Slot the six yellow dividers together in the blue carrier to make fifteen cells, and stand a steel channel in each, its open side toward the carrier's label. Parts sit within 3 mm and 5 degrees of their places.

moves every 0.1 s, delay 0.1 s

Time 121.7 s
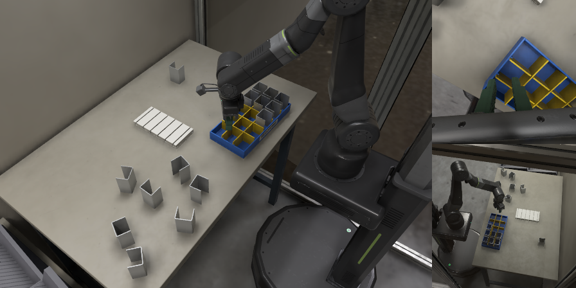C548 R510709458500600500501500600024e568581437

R450502458499541501500
R452503459499540500500
R458505464499535500500
R466507471499528501500
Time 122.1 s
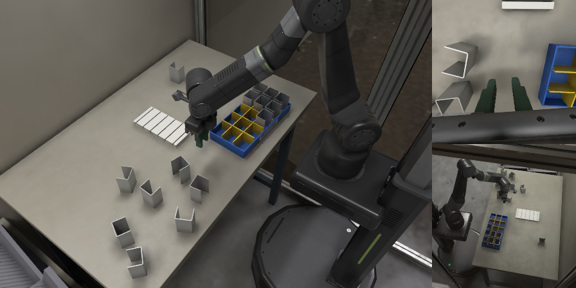C548 R489709440501600500558499582024e555587430

R478508481500519501500
R488508490500510501500
R496505497499504501500
hold
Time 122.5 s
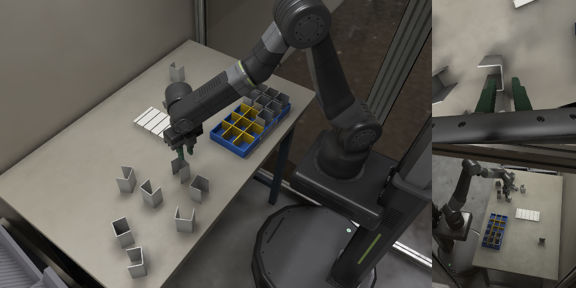C548 R478713431500600500580500561024e547592426

R501500501500500500500
hold
hold
hold
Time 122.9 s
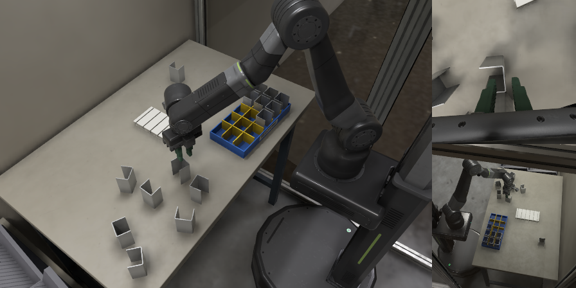C548 R477713431500600500580500560024e546592426

hold
R502499501
R502498501
hold
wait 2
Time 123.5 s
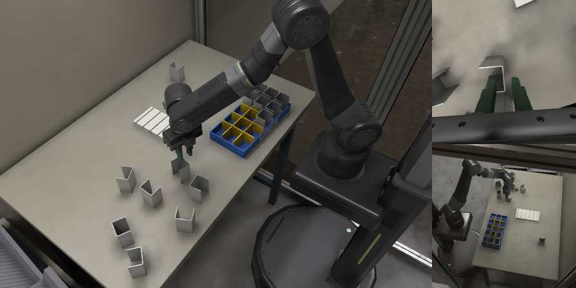C548 R478713431500600500580500560024e546592426

R502507500
R502515500
R501522500
R501523500
R501516500
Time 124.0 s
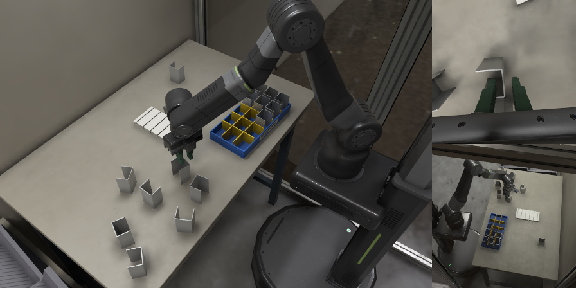C548 R478719431500600500580500560024e543594425

R501507501500500501476
hold
hold
hold
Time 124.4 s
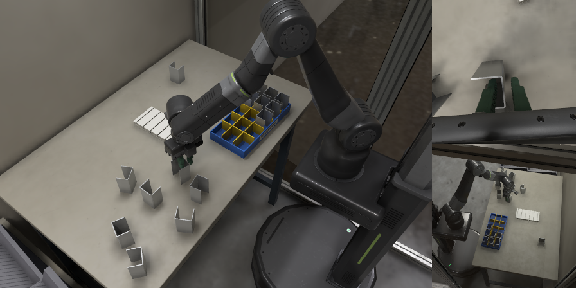C548 R478724431500600500580500560011e540596425

R501498500
R501494500
R501486500
R501473500
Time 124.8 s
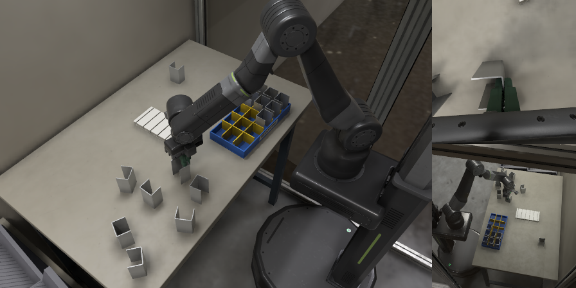C548 R478723431500600500580500560002e541596425

R502461501500499500500
R506450505500496500500
R512445512500490500500
R524455525499479500500
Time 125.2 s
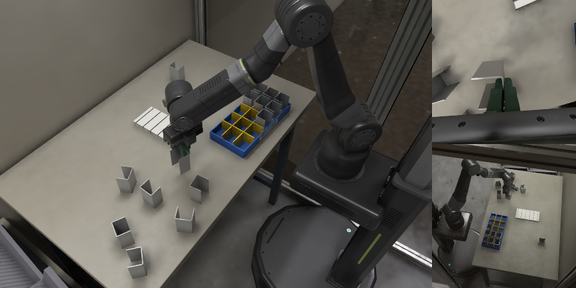C548 R478708432500600500579500562002e550590426

R535472538500468499500
R541487546500462499500
R543496548500460500500
R544501549500459500500
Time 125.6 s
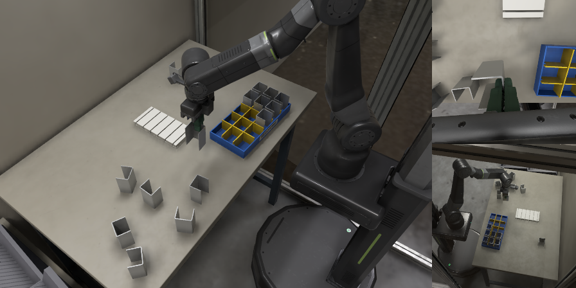C548 R491694446500600499546501589002e566582433

R545502549501459500500
R544502549501459500500
R544503549501459500500
R544504549501459500500
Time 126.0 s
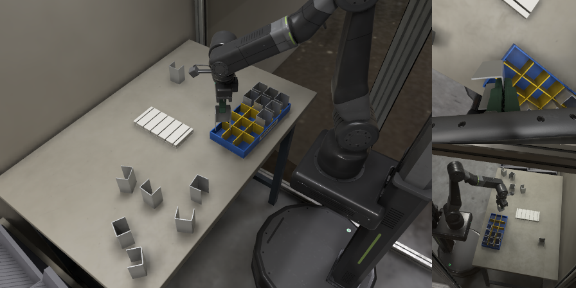C548 R510695466500600499488501599002e577578440

R543504547501460500500
R537505540501465500500
R529507533501472500500
R519509522501482499500
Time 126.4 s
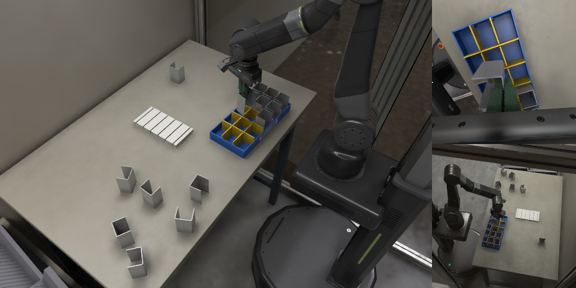C548 R527697485499600499436500577002e583577444

R511508512501490499500
R505505504
R502501501500499500500
R500500500
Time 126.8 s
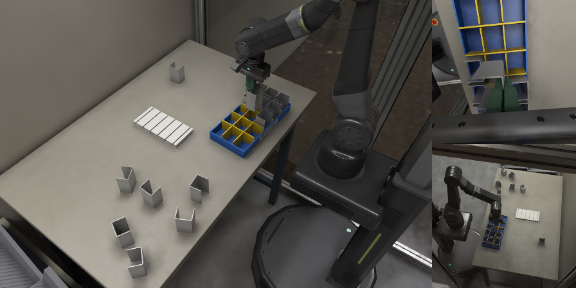C548 R533700492500600500423500564002e583577447

hold
hold
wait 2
R500500499
hold
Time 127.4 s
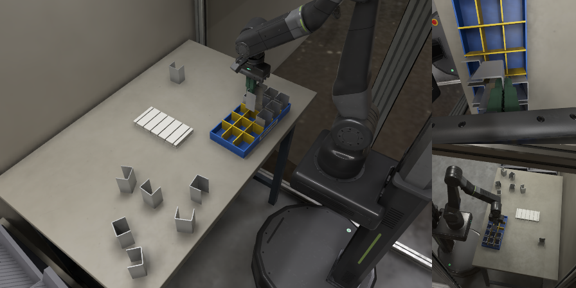C548 R533700492500600500423500564002e582577447

R500499499
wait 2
R500505500
R500513500
R501524500
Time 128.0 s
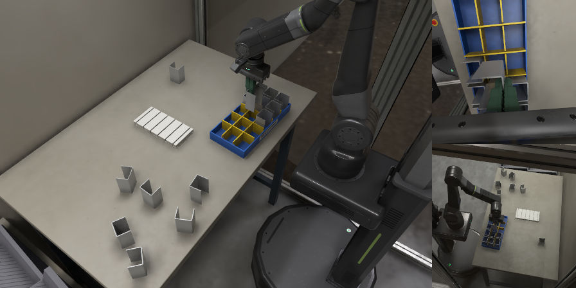C548 R533701491500600500423500564002e582578447

R501531500
R501533500
R500530499
R501524499
